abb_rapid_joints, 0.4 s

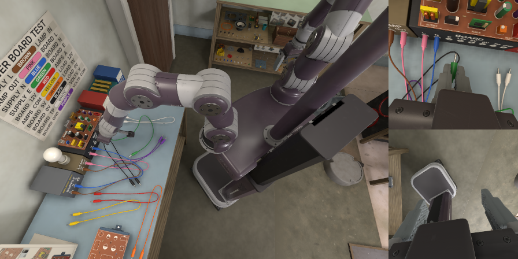R joints 52 -8 22 138 0 28 -32, 189 -353 226, 0 0 -100, -35 -94 0, 94. L joints 51 18 59 72 67 5 -74, 381 558 110, 36 33 -87, 68 -73 1, 11. Torso joints 764. Base. Camera -104 428 872, 35 -27 -90, -56 -83 4
T_ROB_R: MoveAbsJ [52.0,-7.9,21.6,137.8,-0.1,28.5,-31.6], vmax, fine, tool0;
T_ROB_R: g_MoveTo 94.0;
T_ROB_L: MoveAbsJ [51.0,18.2,58.9,72.1,67.4,4.9,-74.3], vmax, fine, tool0;
T_ROB_L: g_MoveTo 10.6;
Set_torso [763.8];
Set_base [0.0,0.0,0.0];

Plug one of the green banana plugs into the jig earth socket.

T_ROB_R: MoveAbsJ [52.0,-7.9,21.6,137.9,-0.3,28.4,-31.4], vmax, fine, tool0;
T_ROB_L: MoveAbsJ [52.1,31.4,61.6,55.7,67.7,4.7,-74.6], vmax, fine, tool0;
T_ROB_L: g_MoveTo 0.1;
Set_base [-0.1,-0.1,0.0];
